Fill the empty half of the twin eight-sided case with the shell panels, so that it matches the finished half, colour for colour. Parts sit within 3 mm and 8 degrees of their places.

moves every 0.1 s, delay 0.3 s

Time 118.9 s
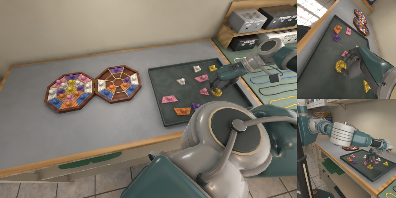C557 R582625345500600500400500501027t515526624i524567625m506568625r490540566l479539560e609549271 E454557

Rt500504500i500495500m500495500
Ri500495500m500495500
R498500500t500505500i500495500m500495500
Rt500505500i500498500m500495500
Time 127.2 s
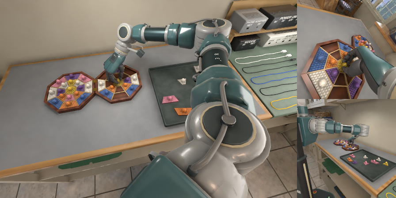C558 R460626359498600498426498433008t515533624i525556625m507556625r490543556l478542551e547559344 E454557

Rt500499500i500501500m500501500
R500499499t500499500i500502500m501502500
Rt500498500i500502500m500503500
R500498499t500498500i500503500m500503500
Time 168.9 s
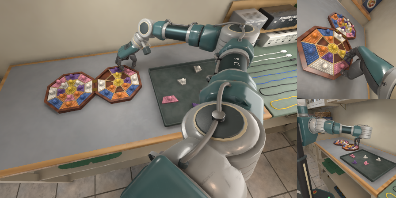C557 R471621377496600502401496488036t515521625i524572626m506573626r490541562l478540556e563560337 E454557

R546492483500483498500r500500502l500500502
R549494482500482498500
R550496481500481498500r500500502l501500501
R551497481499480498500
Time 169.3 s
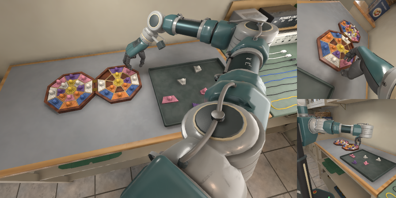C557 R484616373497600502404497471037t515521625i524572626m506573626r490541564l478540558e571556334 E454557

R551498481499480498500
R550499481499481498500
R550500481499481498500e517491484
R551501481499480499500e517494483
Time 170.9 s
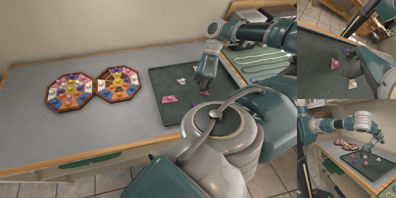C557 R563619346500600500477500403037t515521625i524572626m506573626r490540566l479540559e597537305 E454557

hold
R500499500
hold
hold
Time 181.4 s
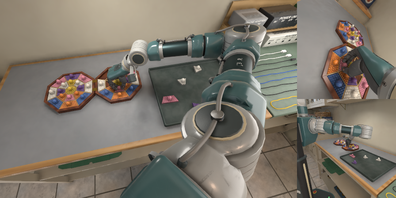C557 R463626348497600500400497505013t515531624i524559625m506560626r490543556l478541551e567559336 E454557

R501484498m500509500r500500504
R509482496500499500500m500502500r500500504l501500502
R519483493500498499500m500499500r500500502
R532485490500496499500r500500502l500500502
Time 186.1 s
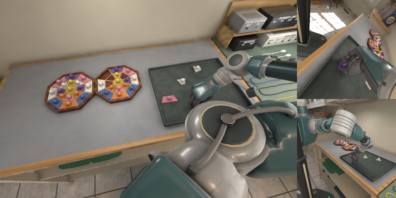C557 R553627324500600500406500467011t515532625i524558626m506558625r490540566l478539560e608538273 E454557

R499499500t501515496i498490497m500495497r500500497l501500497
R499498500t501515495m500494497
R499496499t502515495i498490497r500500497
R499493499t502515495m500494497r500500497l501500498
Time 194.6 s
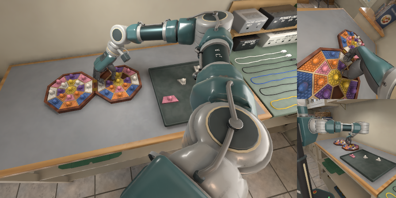C557 R449621357498600497407497462037t515521625i524573625m506573625r490541563l478540557e546555345 E454557

R550493500501490499500l501500501
R554495501501490499500r500499501
R555496501500489499500
R555497501500489499500l500499501
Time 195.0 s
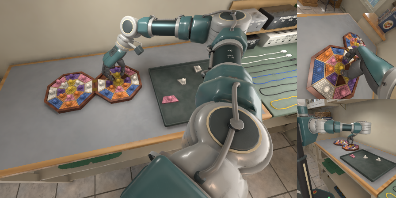C557 R463615358498600499412498453036t515521625i524572626m506573625r490541565l478540558e556553342 E454557

R555499501501489499500
R556501501501489499500
R556502501501488499500
R555502501500489499500
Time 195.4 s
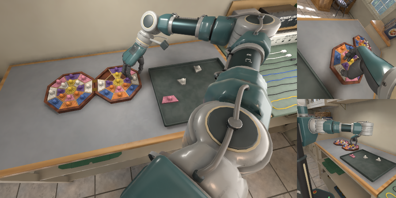C557 R485614358499600499420499440036t515521625i524572626m506573625r490540566l479539559e569552335 E454557

R555504501500489499500
R555505501500489499500
R555506501500489499500
R554506502500489499500
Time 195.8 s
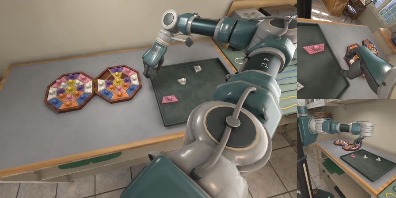C557 R508615359499600500430500428036t515521625i524572626m506573625r490540566l478539560e580551327 E454557

R548506501500490499500
R539505500500492499500
R528504500500494499500
R520503500500496499500
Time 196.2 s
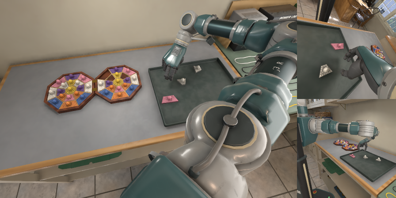C557 R530617360499600500442500418036t515521625i524572626m506573625r490540566l478539560e587549320 E454557

R511502499
R505501499500499500500
hold
R500499499
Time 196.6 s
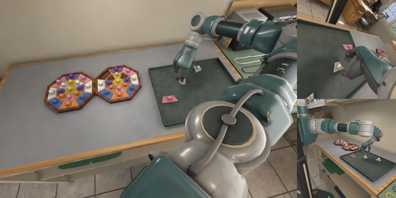C557 R541619361500600500449500414036t515521625i524572626m506573625r490540566l478539560e589548317 E454557

Re499507501
hold
hold
hold
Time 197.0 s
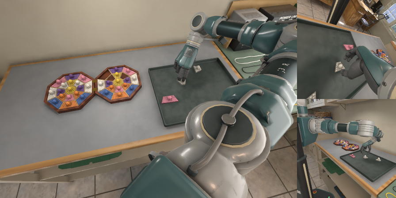C557 R542619361500600500449500414036t515521625i524572626m506573625r490540566l478539560e589548317 E454557

R500505499t500504500i500497500m500498500
R501511499t500506500i500494500m500496500
R501515499m500496500
R500515498t500505500i500494500m500496501
R499511499t500505500i500494500m500496500
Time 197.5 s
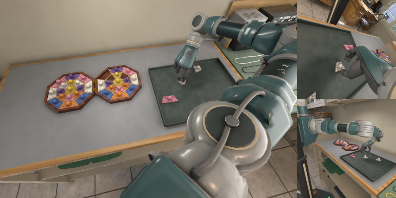C557 R542620361500600500449500414035t515522625i524572626m506573625r490540566l478539560e590549317 E454557

R500506499t500505500i500494500m500495500
R500502499t500505500i500494500m500494500
Rt500505500i500494500m500495500
Rt500505500i500494500m500495500
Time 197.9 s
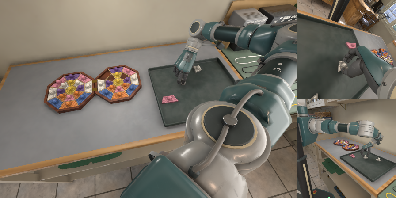C557 R542626361500600500449500414022t515529625i524564626m506568626r490540566l478539560e588549318 E454557

Rt500500499i500499500m500495500
Rt500500499m500495500
R500499499i499500499m500495500
Rt501509498i499494498m500498499l500500499
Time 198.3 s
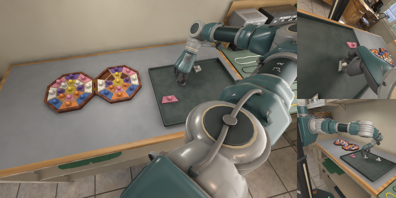C557 R542627361500600500449500414012t515533625i524558626m506561625r490540566l478539560e588549319 E454557

R500498499t501516496i499491497m500497497r500500497l501500497
Rt501515496i499492498
R500497498t502514496i498492498m499495497r500500497l501501497
R500495498r500500497l501501497
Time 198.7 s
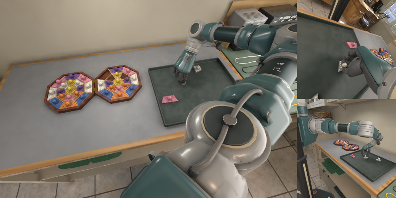C557 R542626361500600500449500414011t515532625i524558626m506557626r490540566l478539560e588549319 E454557

R500492499r500500497
R500488499i498492497r500500497l500500498
R499484499t502514496r500500497l500500498
R499481498
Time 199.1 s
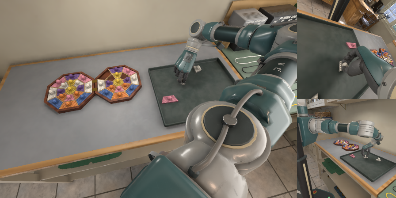C557 R542625361500600500449500414008t514534624i524557626m506559625r490540562l479540556e589549318 E454557

R499482498i498491497m500494498r500501498l500501498e503503498
R500487499
R501493499t503515495r500501498
Rm500493497r499501499l500501499
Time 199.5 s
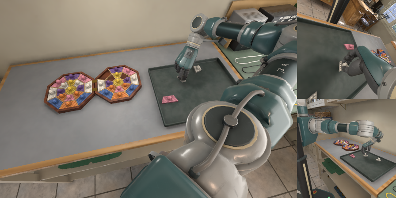C557 R542620361500600500449500414008t514534624i524556626m506559625r490540559l479540553e590548317 E454557

Ri498490496r499501499
Rt502516495r499501499l500501499
Rr500502499
R498499499
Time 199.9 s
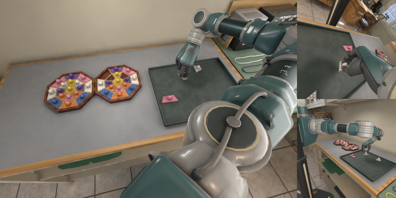C557 R542616361500600500449500414008t515535624i524556626m506558625r490541557l479541552e590548316 E454557

R492498500500502500500t503517494
R484497501500504500500
R474496502500507500500t503518494i498490496m500493496
R466495503500510500500m500492496
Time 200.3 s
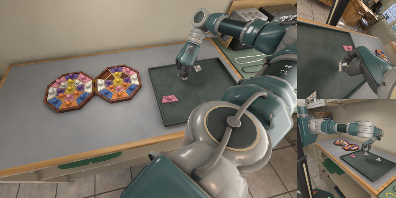C557 R542616361500600500449500414008t514534624i524556626m506558625r490543556l478542551e590549316 E454557

R457495504500513500500
R451494505501514500500
R447495505503515499500
R446496504505515498500
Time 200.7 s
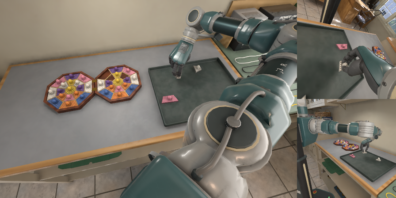C557 R533615362500600500441500419007t514535624i525556626m506558625r490543556l478542551e588549319 E454557

R447497504507516498500
R448498504509515497500
R448499503511515497500
R448501503511515497500e478500518
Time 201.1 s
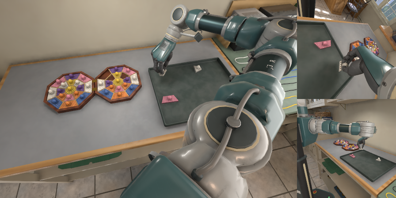C557 R512613365503600503426504433007t514535624i525555626m506558625r490543556l478542551e582550325 E454557

R448503503511515498500e474499519
R449503504511514498500e471498519
R455504503509513499500i497489496
R462503503506511501500
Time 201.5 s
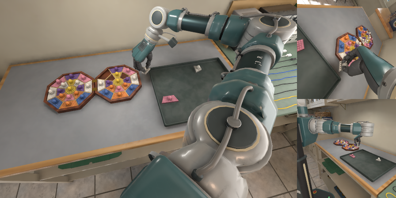C557 R491613367509599514414515451007t514535624i525555626m506558625r490543556l478542551e574551332 E454557

R473503502504508501500
R482502501503505501500
R490501500
R495500499501501501500
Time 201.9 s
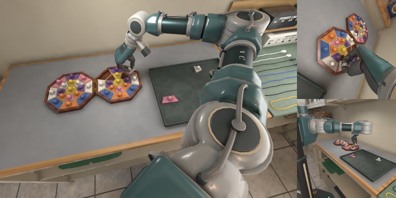C557 R473615369515596523407522470007t514535624i525555626m506558625r490543556l478542551e563551339 E454557

R498499499
hold
R500499499
Rt504518494m500493497
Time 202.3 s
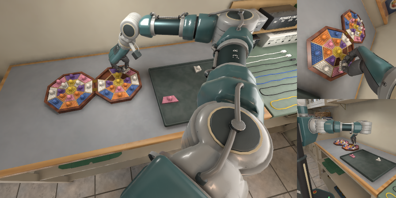C557 R468616370515596525406521475007t514535624i525555626m506558625r490543556l478542551e559552340 E454557

R500501499
R499507498501501500500
R499514498501502500500
R499516498
R499515499
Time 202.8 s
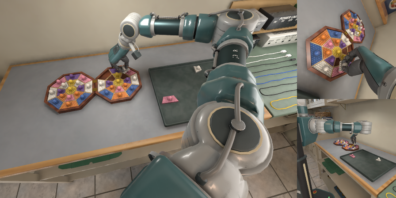C557 R467616370515596525406521475007t515535624i525555626m506558625r490543556l478542551e559552340 E454557

R499511498i496488495
R499506498
R498502495
R497501493499500501500
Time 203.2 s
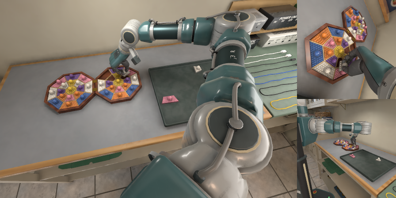C557 R467622370515596525405521477007t515535624i525555626m506558625r490543556l478542551e558553341 E454557

R496500492498500502500
R497500494496500503500
R499501497493500505500
R501502500490500506500
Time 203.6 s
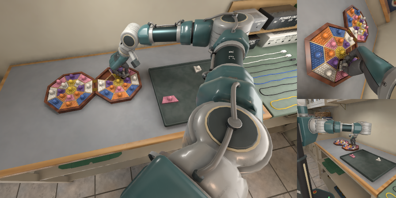C557 R466624369515596525405521477008t515535624i523556626m506558625r490543556l478542551e557554341 E454557

R502502502488500507500
R502502503487500508500
R502502503489500508500
R502502502491500506500
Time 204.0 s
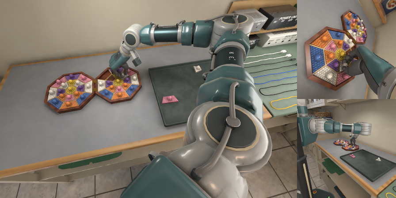C557 R466625368509598516404513475007t514534624i523555626m506558625r490543556l478542551e558555340 E454557

R502501501494500504500
hold
hold
hold
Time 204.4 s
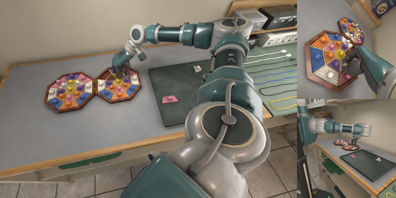C557 R466626369499600501403499474008t514534625i523555626m506558625r490543556l478542551e559557340 E454557

R500498498t503511497i499493497m500496498
Rt501502500i500499500m500499500
R500498498t500499500i500501500m500501500
Rt500499500i499502500m500502500
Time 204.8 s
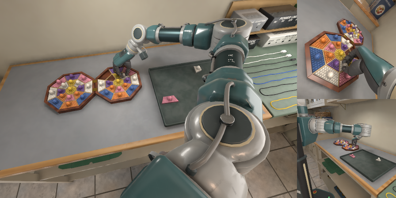C557 R466626369497600498403497474008t514534625i523555626m506558625r490543556l478542551e559558340 E454557

R500498499t500498500i499502500m500502500
R500497499i500503500m500503500
R500495499t501494499i500511500m500508500r500498502l500499502
R500493499t501489499i500514499m500512500r500499504l500499503
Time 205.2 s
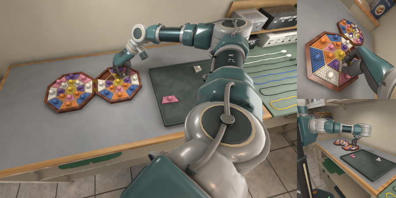C557 R466626369497600498403497474011t514532625i524557626m506560625r490543556l478542551e559557340 E454557

R500488499t501491500m500509500r500497504l501497504
R502484498r500499506l501498505e502493500
R508483493501497499500r500500504l500500503
R516483488501494499500r500500504l500500503
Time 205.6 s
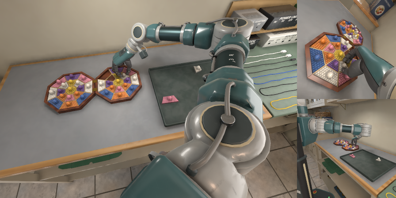C557 R466625369497600498403497474025t515527624i523567626m506568625r490542558l478541552e559557340 E454557

R526487482501490499500
R533490478500487499500r500500502l500500502
R539494473500484499500i501500500r500500502
R542496471501483499500l501500502
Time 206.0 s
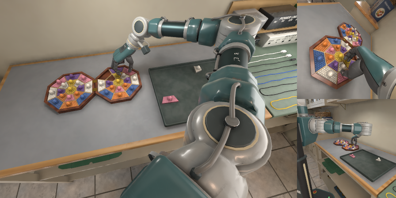C557 R470618367498600499404498471036t515521625i523572625m506572625r490541563l478540557e563554338 E454557

R544499470501482499500
R544501471500482499500
R544503471500482499500
R544504471500482499500
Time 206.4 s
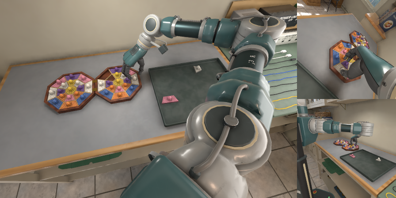C557 R484615357499600500412499452036t515521625i524572625m506572625r490540566l478539559e574552332 E454557

R544505470500482499500
R543506471499483499500e522495477
R538506475499485499500e518498480
R531506480500488500500
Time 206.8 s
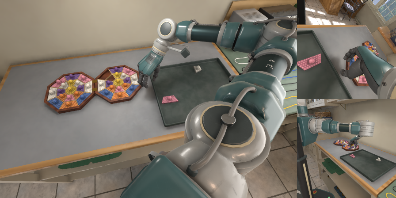C557 R502616346500600501427500431036t515521625i524572625m506572625r490540566l479539560e584549323 E454557

R522505485500491500500
R516504488500493499500
R509501493
R504500496500498500500
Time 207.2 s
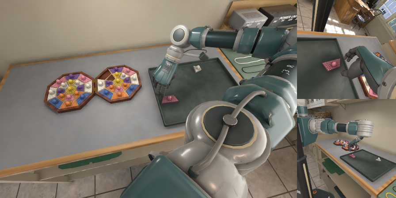C557 R518618336499600500443500418036t515521625i524572625m506572625r490540566l479539560e592547314 E454557

R501500498
hold
hold
hold
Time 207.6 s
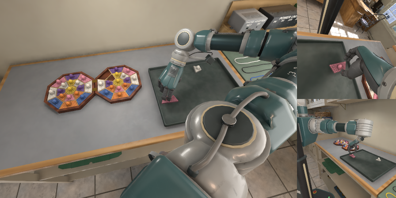C557 R522619333500600500449500414036t515521625i524572625m506572625r490540566l479539560e594546311 E454557

hold
hold
R499500500
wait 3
R501505499t500507499i500496500m500495500
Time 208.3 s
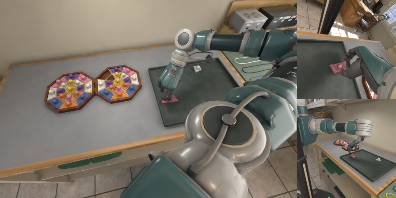C557 R522619333500600500449500414036t515521625i524572625m506572625r490540566l479539560e594546311 E454557

R501511500
R501515500t500506500m500495500
R500515500t500504500i500496500m500495500
R500511499t500503500i500496500m500495500
R500506499t500504500i500496500m500495500
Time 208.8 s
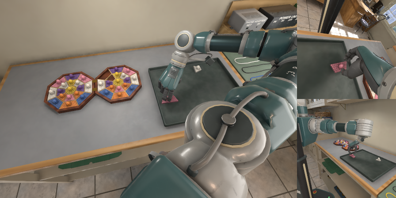C557 R523621333500600500449500414028t515526624i524570625m506569625r490540566l479539560e594546312 E454557

R500502499t500504500i500496500m500495500
Rt500504500i500496500m500495500
Rt500504500i500496500m500495500
Rt500504500i500496500m500495500
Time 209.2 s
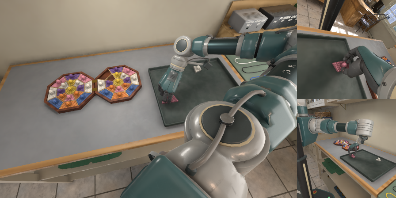C557 R523626334500600500449500414019t515530624i524565625m506563625r490540566l479539560e593547313 E454557

Rt500499500i500496501m500500499
Ri500496500m500500499
R499499499i499494500
Rt500507498i499498499m500497499l500500499
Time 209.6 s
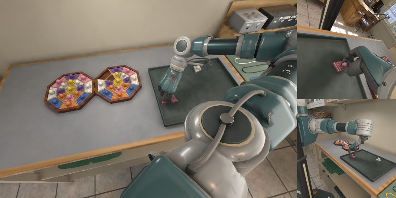C557 R523626334500600500449500414012t515533625i524560625m506559626r490540566l479539560e593547313 E454557

R499498499t501513496i499497498m500494498r500500497l500500498
R500498499t501512497m500495498l500500497
R500495499t501511497i499496498r500500497
R500492499t501512497i499494499m499494498r500500497l501500497
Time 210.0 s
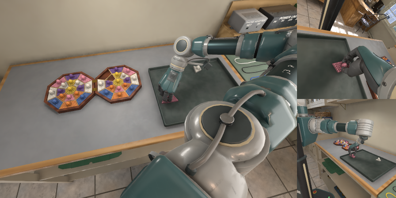C557 R523626334500600500449500414011t515531625i524557626m506558625r490540566l479539560e593547313 E454557

R500487499t501513496i499494498m499493497r500500497
R500484499r500500497l501501498
R500482498r500500497l500500498
R499483499l500500498
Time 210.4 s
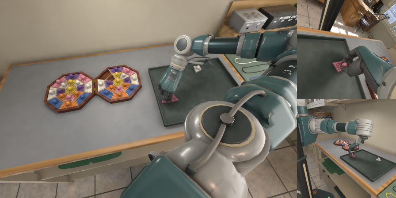C557 R523625334500600500449500414009t515534624i524558625m507558625r490540563l479539557e593546313 E454557

R500488499r500501497l500500498
R500493499
hold
Rr499501499l500501499
